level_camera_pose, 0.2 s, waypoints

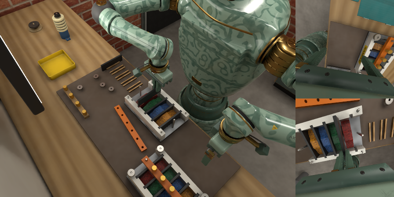R 42 682 528, 0 100 0, -64 0 77, 7. L 227 641 249, 0 100 0, -77 0 -64, 110. Base. Camera 1597, 1 82 57, 100 -1 0
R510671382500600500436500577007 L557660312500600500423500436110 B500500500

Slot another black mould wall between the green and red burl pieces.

R510676382500600500436500577000 L557661312500600500423500436110
